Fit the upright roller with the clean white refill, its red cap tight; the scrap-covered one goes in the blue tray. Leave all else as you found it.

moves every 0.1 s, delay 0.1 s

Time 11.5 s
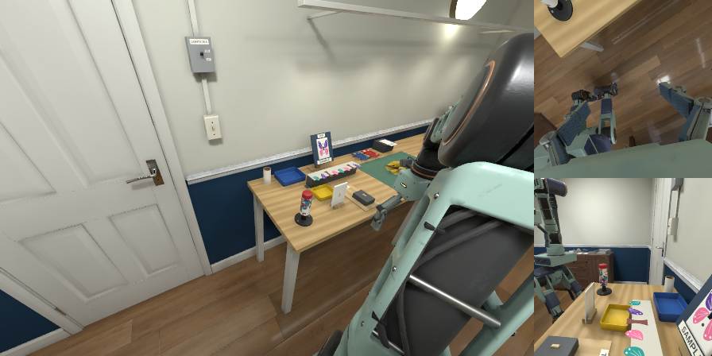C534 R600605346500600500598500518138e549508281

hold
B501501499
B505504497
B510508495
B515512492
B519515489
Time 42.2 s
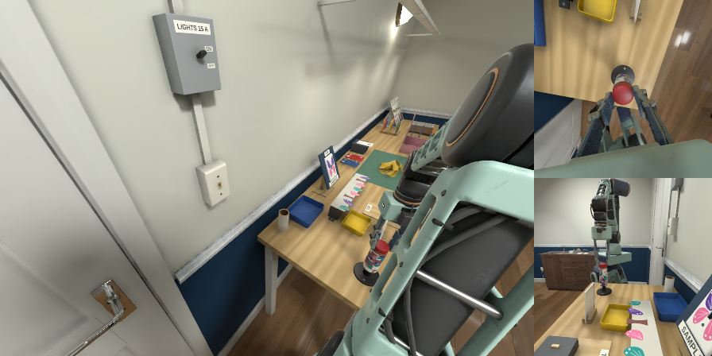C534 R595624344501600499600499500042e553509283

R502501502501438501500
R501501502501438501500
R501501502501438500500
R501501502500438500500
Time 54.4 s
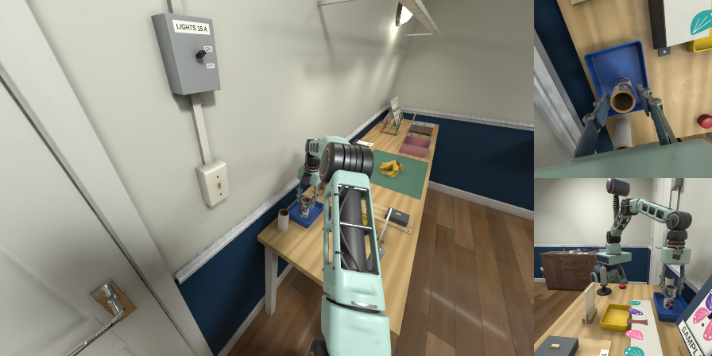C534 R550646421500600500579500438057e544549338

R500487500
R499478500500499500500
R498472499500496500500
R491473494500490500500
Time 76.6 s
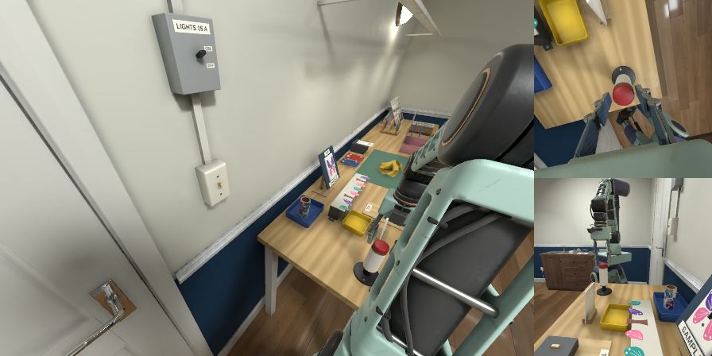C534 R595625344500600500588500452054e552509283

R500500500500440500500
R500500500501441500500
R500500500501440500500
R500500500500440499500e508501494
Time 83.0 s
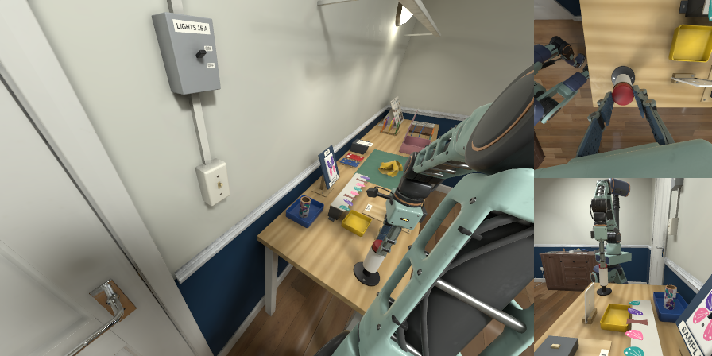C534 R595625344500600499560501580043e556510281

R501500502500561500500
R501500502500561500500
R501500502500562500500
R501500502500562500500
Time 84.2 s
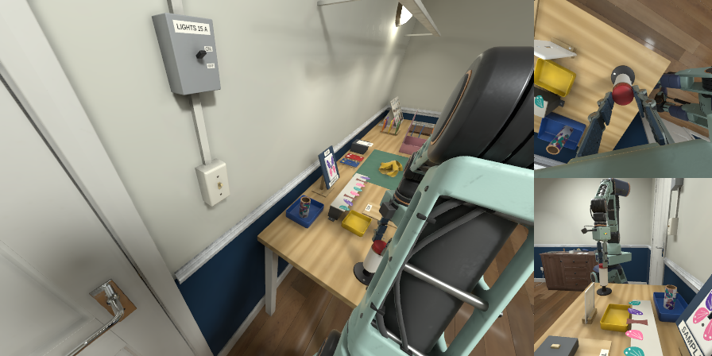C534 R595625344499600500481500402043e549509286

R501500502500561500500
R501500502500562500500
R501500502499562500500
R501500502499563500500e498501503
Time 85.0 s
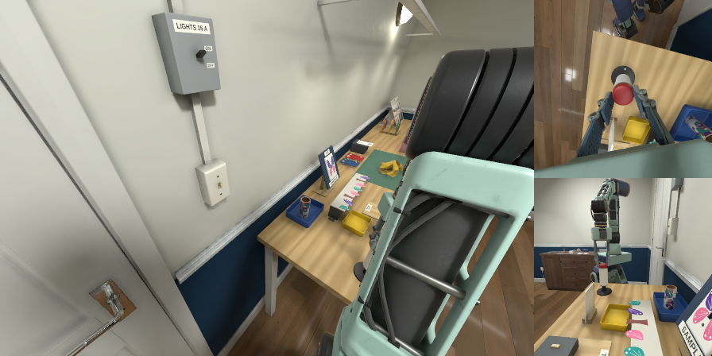C534 R595625344500600500407500538043e545509288

R501499502501515500500
hold
hold
R501500502501492500511
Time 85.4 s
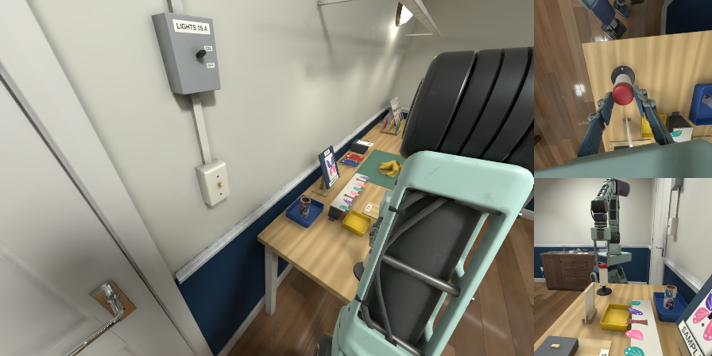C534 R595625344500600500413500549043e545509289

R502500502501481500500
R502500502500465500500
R500500500500450500500
R499500500500442500500
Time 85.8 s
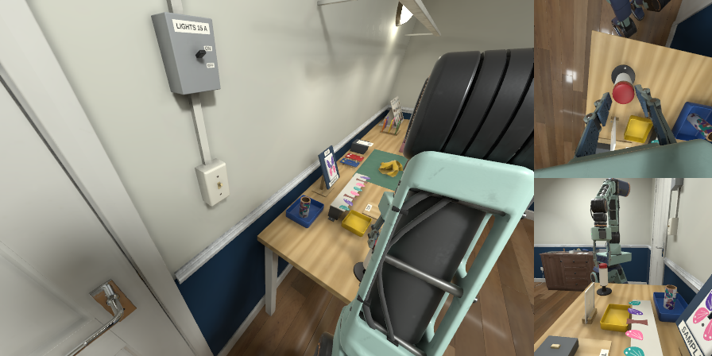C534 R595625344500600500400500501054e546509288

R500500500500441500500
R500500500500440500500
R500500500500440500500
R500500500500440500500
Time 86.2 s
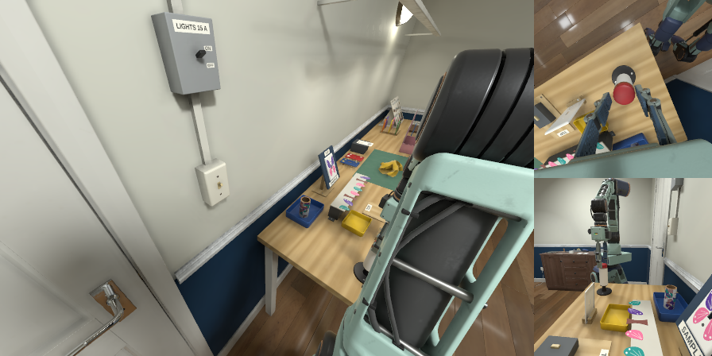C534 R595625344500600500435500424054e548509287

R500500500500440500500e508500494
R500500500500442500500
R500500500500442500500
R500500500500440500500
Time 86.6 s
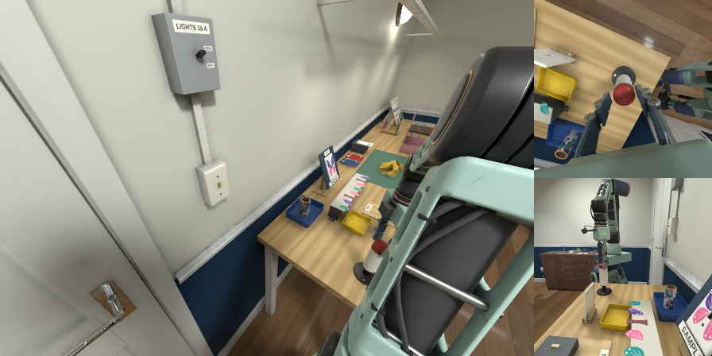C534 R595625344501600500517500401054e550509285

R500500500500440501500
R500500500500440501500
R500500500501440500500
R500500500501441500500
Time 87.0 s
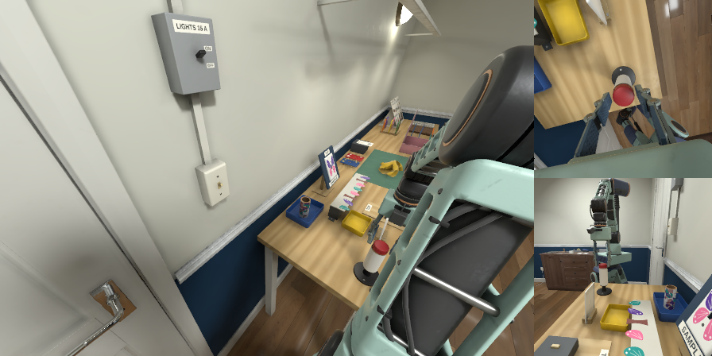C534 R595625344500600500588500452054e552509283

R500500500500441499500
R500500500500440499500
R500500500500441500500
R500500500500440500500e509501495
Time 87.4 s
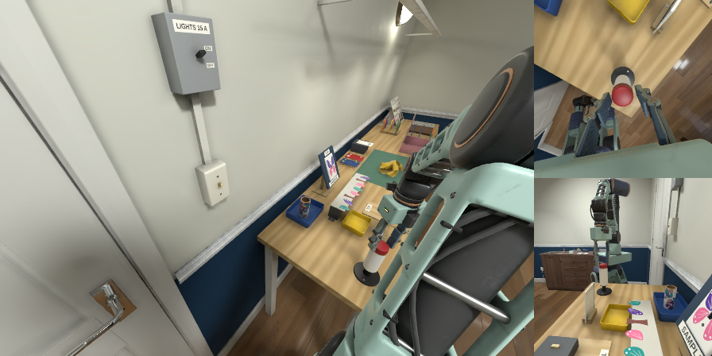C534 R595625344500600500593500538054e554509282

R500500500500442500500
R500500499501441500500
R500500500501446500478
R500500500500468500500
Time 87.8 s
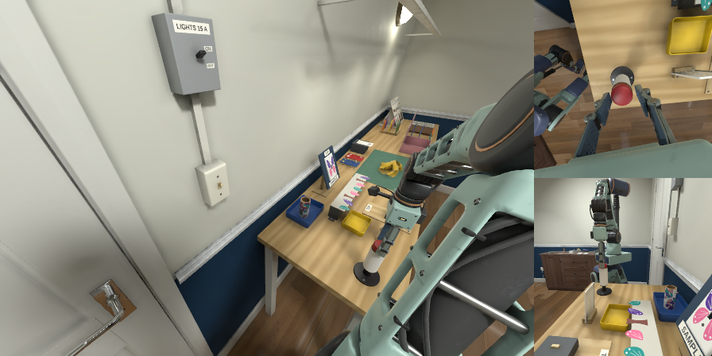C534 R595625344500600500533500594053e557510280

R500500501500497500500
R500500501500528500500
R501500502500550500500
R501500502500560500500
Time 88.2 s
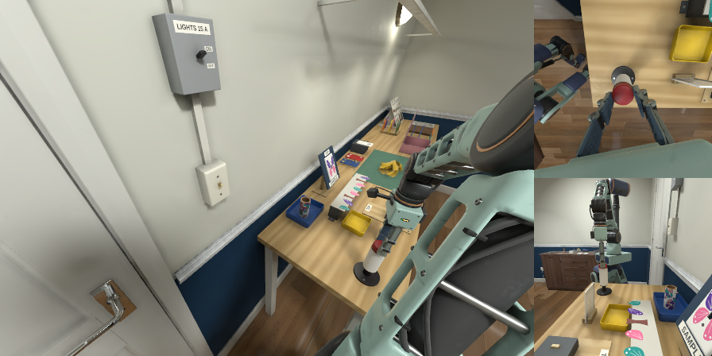C534 R595625344499600500559501581043e556510281

R501500502500562500500
R501500502500561500500
R501500503500561500500
R501500503500563500500
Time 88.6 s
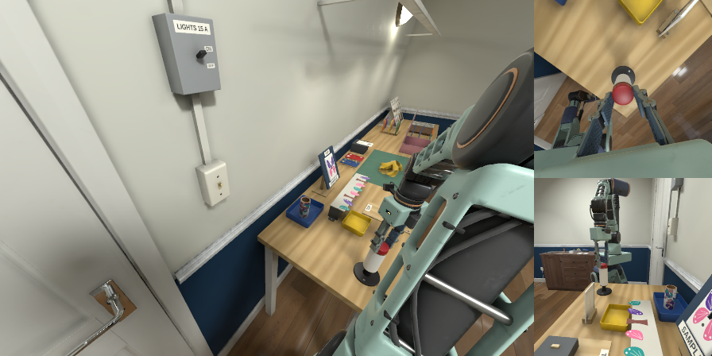C534 R595625344500600500600500503043e553509283

R501500503500561500500e498500503
R501500503500561500500
R502500502500562500500
R502500502500562500500
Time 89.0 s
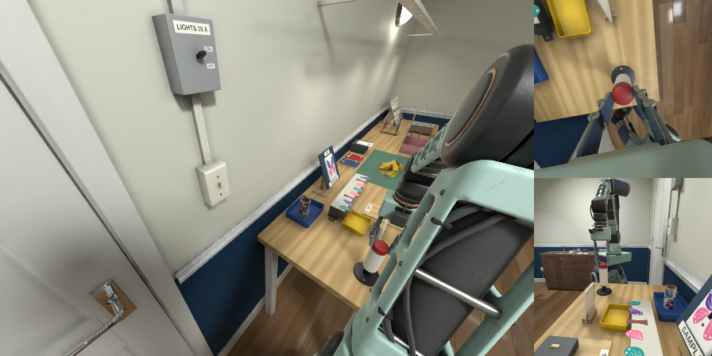C534 R595625344500600500566500425043e552509284

R502500502500563500500
R502500502500562500500
R502500502500562500500
R502500502500562500500
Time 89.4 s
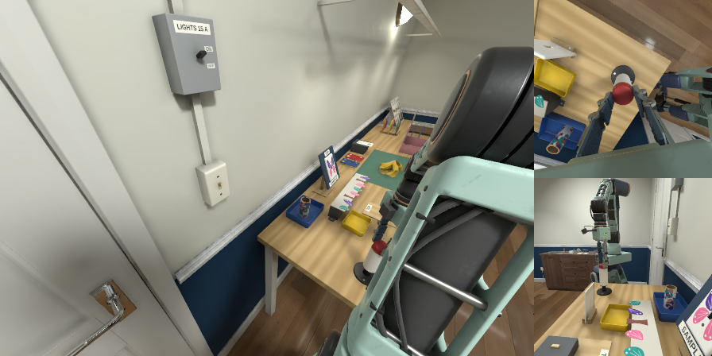C534 R595625344499600500481500402043e549509286

R502500502499561500500
R502500502499561500500e498501503
R502500502499561500500
R502500502500561500500
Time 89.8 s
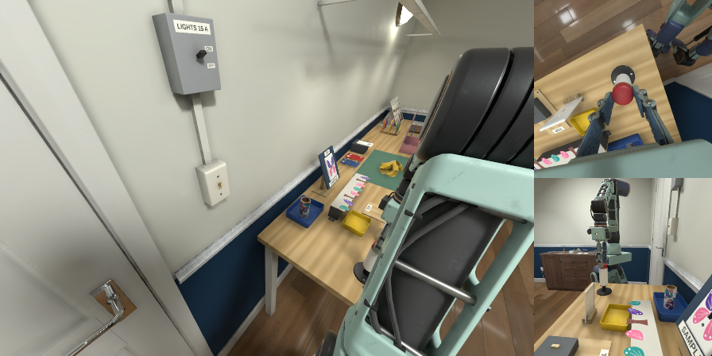C534 R595625344500600500412500453043e548509287

R502500502500562500500
R502500501500561501500
R502500501500557501500
R502500501500537500500
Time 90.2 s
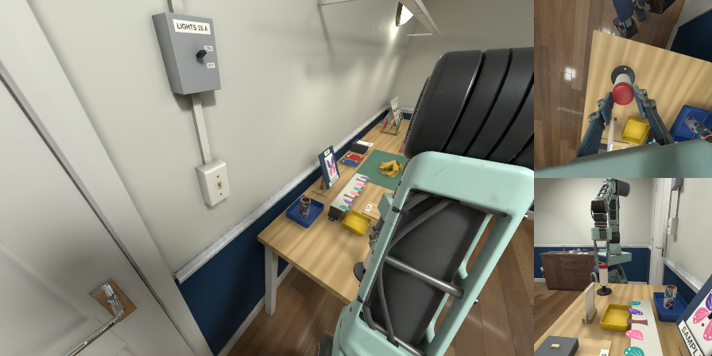C534 R595625344500600500407500538043e545509289

hold
hold
R501499501501502500500
hold
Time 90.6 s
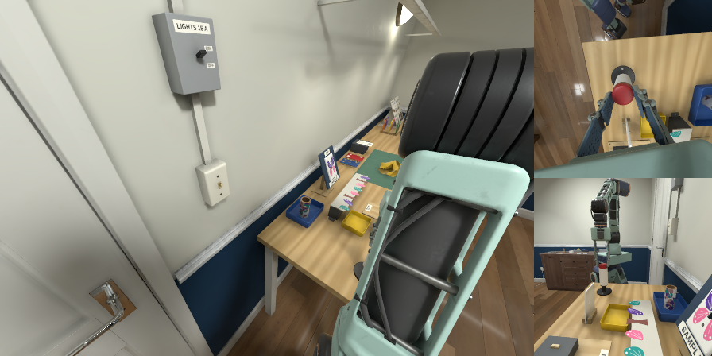C534 R595625344500600500413500548043e545509289

R501500501500500500511
R501500501500492500500
R500501501501482501500
R500500500501466501500
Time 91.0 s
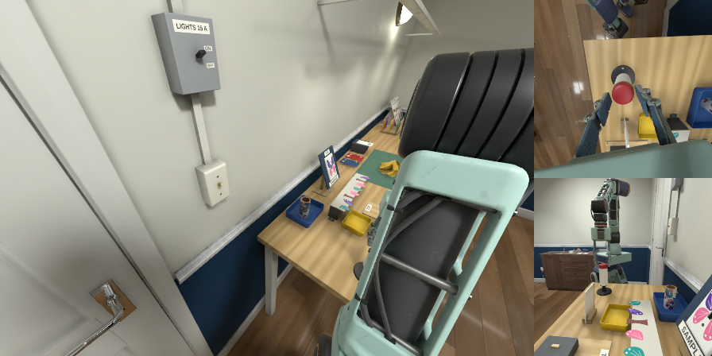C534 R595625344500600500407500537054e545509289

R500500500500452500500
R500500500500446499500
R500500500500445500500e507499494
R500500500500443500500
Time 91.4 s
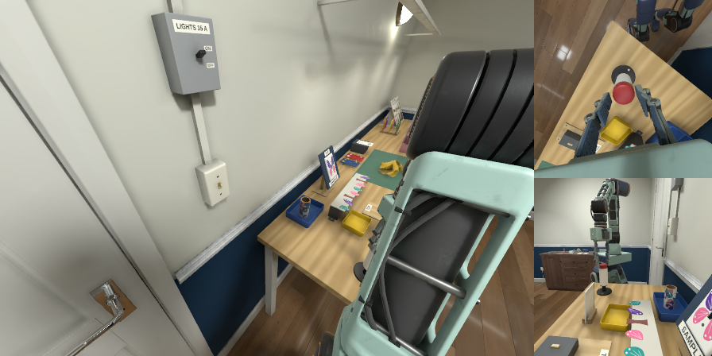C534 R595625344500600500407500463054e547509288

R501500500500443500500
R499500500500444500500
R499500500500445500500
R500500500500444500500
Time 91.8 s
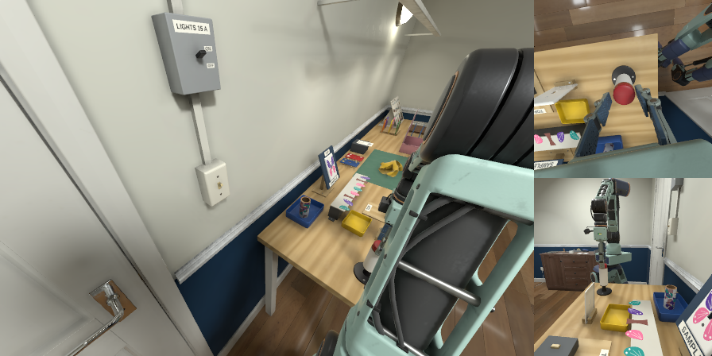C534 R595625344500600500466500406054e549509286

R500500500500444500500
R500500500500444500500
R500500500500443500500
R500500500500444500500
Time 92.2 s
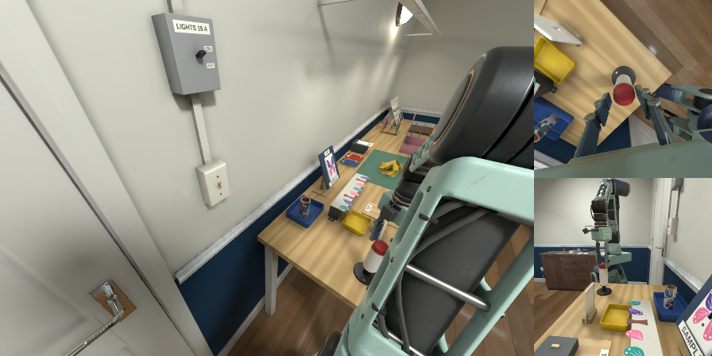C534 R595625344500600500548500412054e551509285

R500500500500445500500
R500500500500445500500
R500500500500445500500e508501495
R500500500500444500500
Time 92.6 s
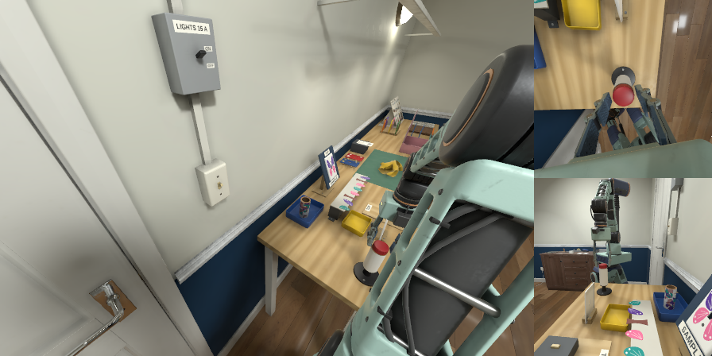C534 R595625344500600500597500476054e553509283

R501500499500444500500
R500500500500444500500
R500500500500444500500
R500500500501444500500
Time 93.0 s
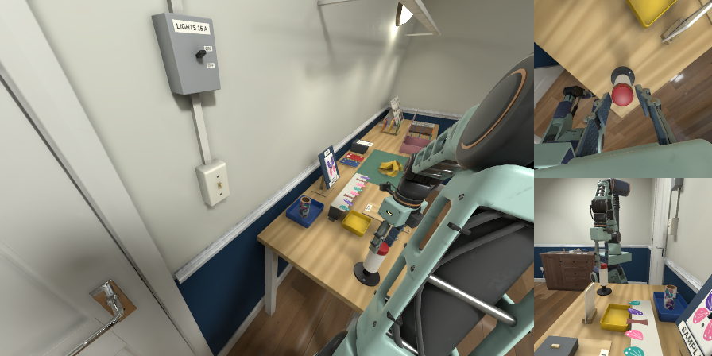C534 R595626344500600500583500556054e555510281

R500500500501444500500
R500500500500444500500
R500500500500443499500
R500500500501444500500
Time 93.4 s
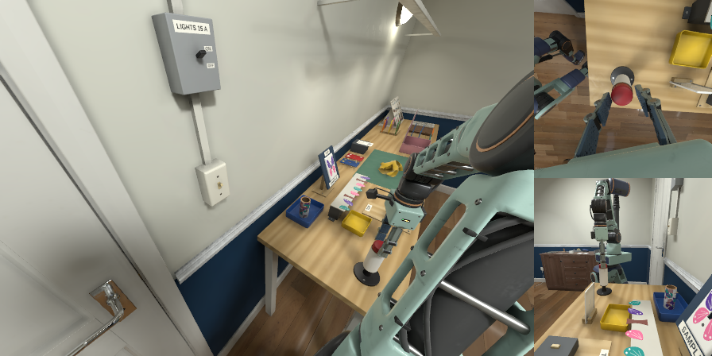C534 R595626344500600500514500599054e557510280

R500500500500448500500e509502494
R500500500500467500500
R500500500
R499499500500499500500
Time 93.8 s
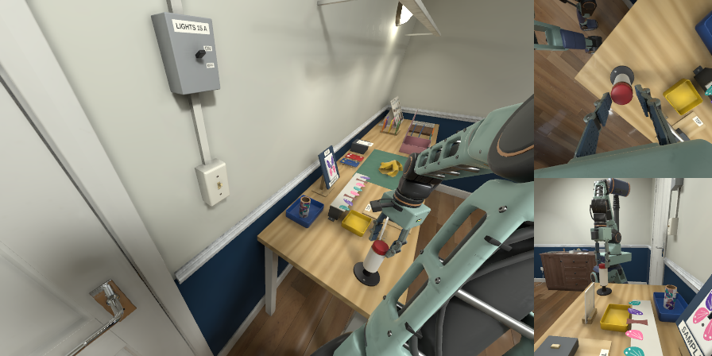C534 R595625344500600500464500593054e560510278

R500500500
R500500500500501500478
R500500500500504500500
R500500500500511500500
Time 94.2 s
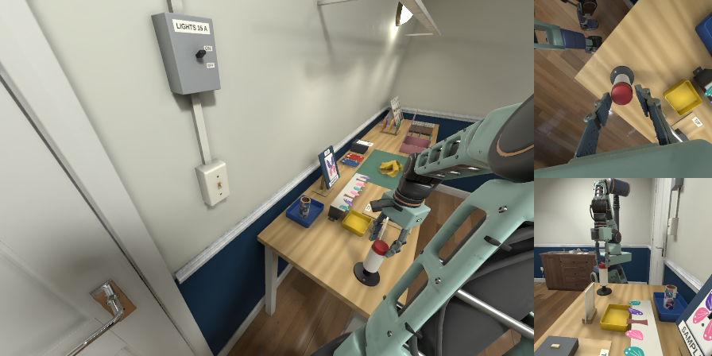C534 R595625344500600500467500594047e560510278

R500500500500528500500
R499500502500545500500
R499500502500553500500
R499500502500557500500
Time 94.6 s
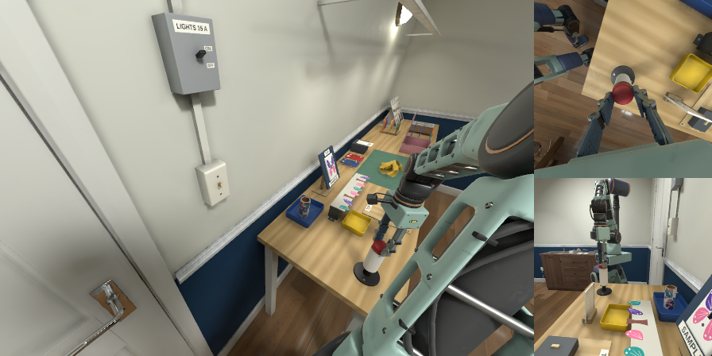C534 R595625344500600500523500597043e557510280

R499500502500556500500
R500500503500556500500
R500500503500555501500
R500500503500555501500
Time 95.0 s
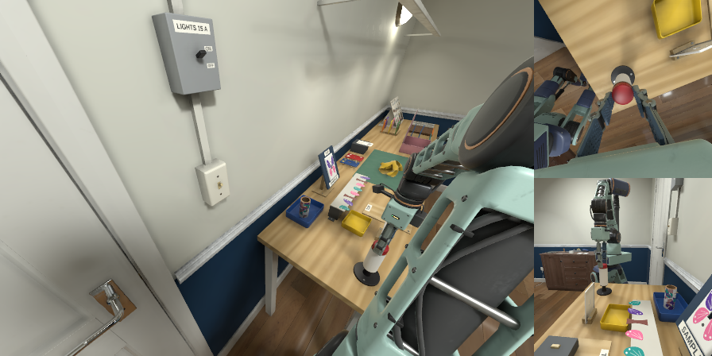C534 R595625344500600500587500549042e554509282

R500500503500555501500e499500503
R500500503500556501500
R501500503500556501500
R501500503500555501500
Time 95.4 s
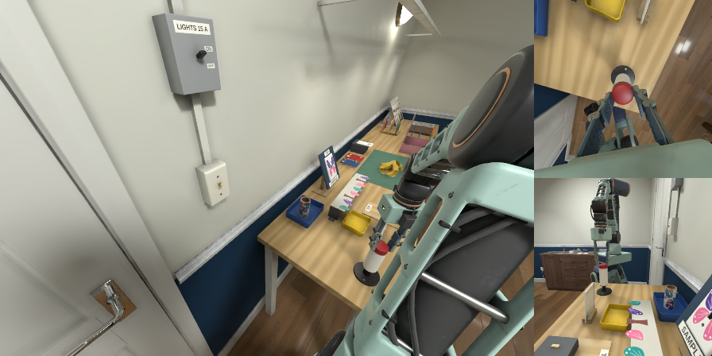C534 R595625344500600499595499469042e553509283

R501500503501555500500
R501500503501556500500
R502500503501555500500
R502500503501557500500
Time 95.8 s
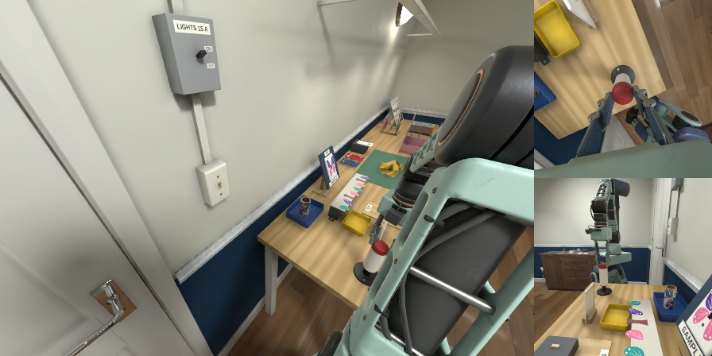C534 R595625344500600499543499410042e551509285

R502500503501556500500
R502500502501556500500
R502500502500556500500e498500501
R502500502500555500500
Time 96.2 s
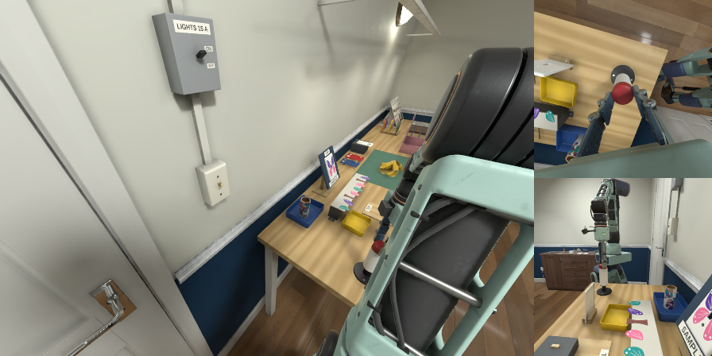C534 R595625344500600500463499407042e549509286

R502500501500555500500
R502500501500555500500
R502500501500550500500
R501500501500543500500
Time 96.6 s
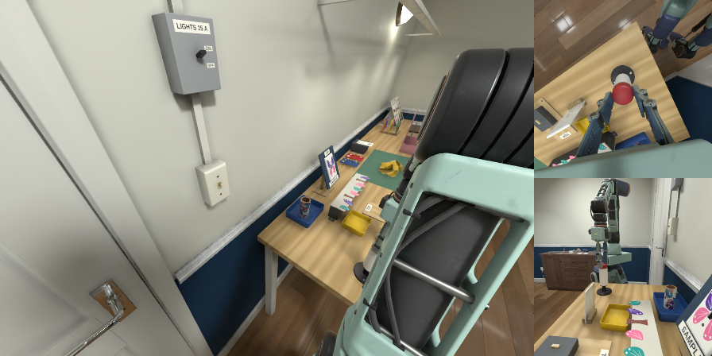C534 R595625344500600500409500458044e547509287

R501500502500537500500
R501500501500531500500
R501500501500520499500
hold
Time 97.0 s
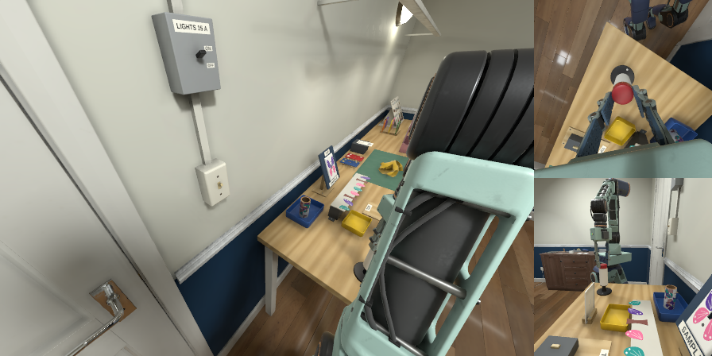C534 R595625344500600500400500496042e546509288

R501500500500505500500
hold
hold
R501500500500518500500
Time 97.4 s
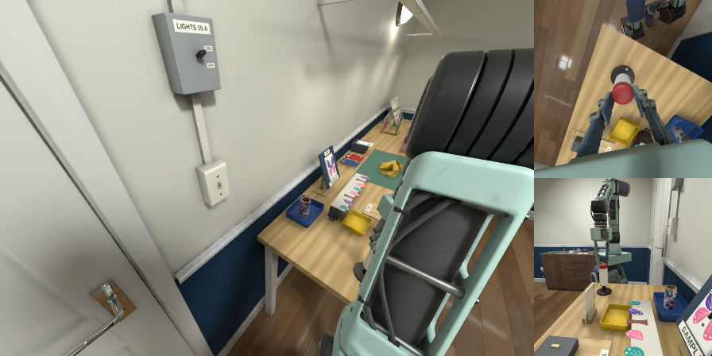C534 R595625344500600500400500498042e546509288

R501500500500533500500
R501500500500538500500
R500500498500535500500
R500500499500522500500
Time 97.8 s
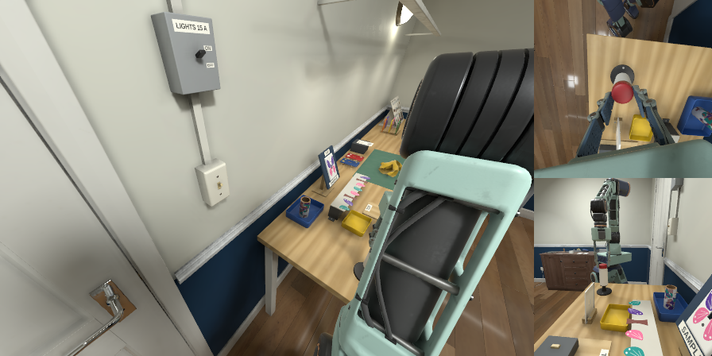C534 R595625344500600501409500542043e545509289

R500500500
hold
hold
R500500500500502500515
hold
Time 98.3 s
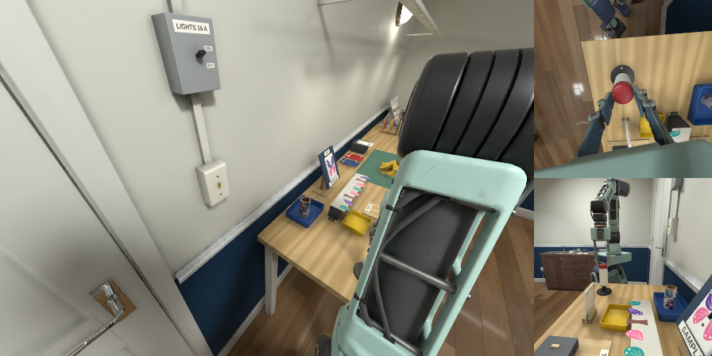C534 R595625344500600500412500548042e545509289

hold
hold
hold
hold
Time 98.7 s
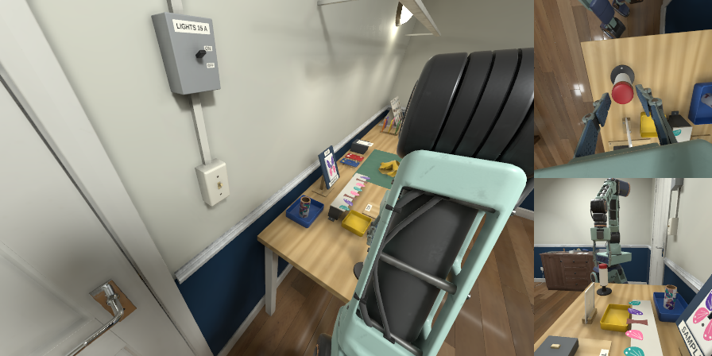C534 R595625344500600500413500549057e545509289

R500496500500501500533
R500488500
R500477500
R499466499
R500461500
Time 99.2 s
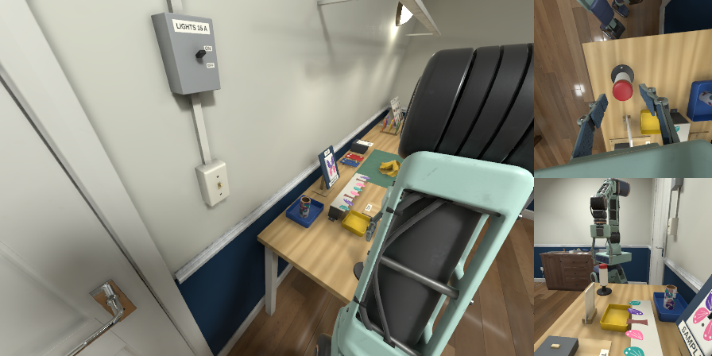C534 R595618344500600500413500550084e543508285

R500460500
R500467500
R500476500
R500486500
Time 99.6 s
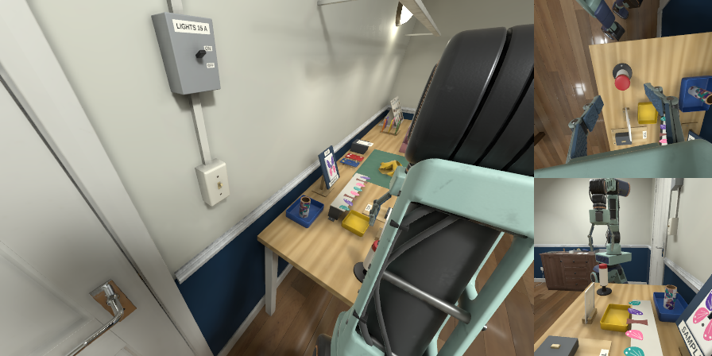C534 R595603344500600501413500550090e540506281

hold
hold
hold
hold
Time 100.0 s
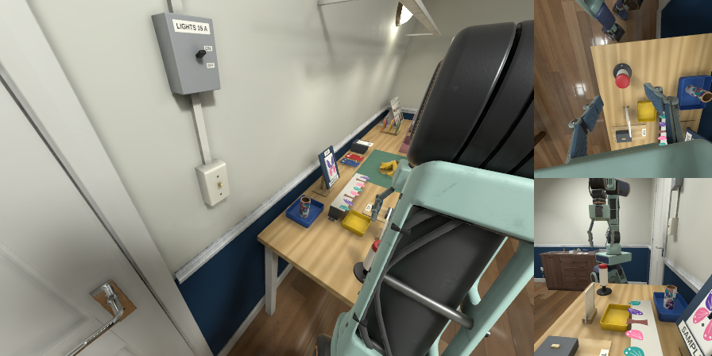C534 R595600344500600500413500550090e540506280

hold
hold
hold
hold
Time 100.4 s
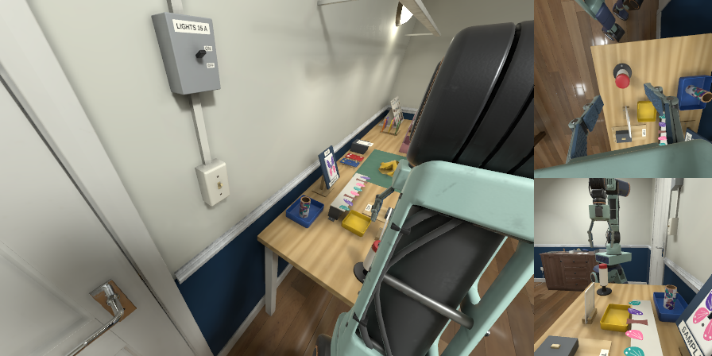C534 R595600344500600500413500550090e540506280

hold
hold
hold
hold
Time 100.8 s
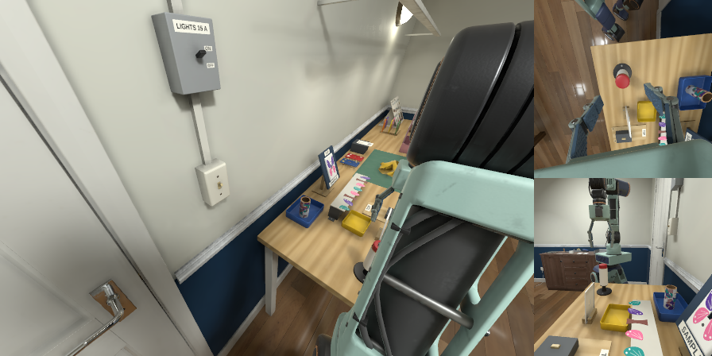C534 R595601344500600500413500550090e540506280

done
